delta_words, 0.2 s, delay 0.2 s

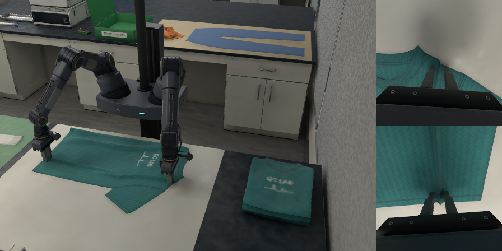R -682 1113 1478, -1 100 0, -26 0 -97, 22. L -75 1114 1313, 0 100 0, -26 0 -97, 22. Base. Camera 1128, 0 53 85, 100 0 0

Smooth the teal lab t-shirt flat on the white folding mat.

R right 1 down 3 away 5 tipaway 1 close 6 L right 2 down 3 away 5 tipaway 0 close 6 B500500500
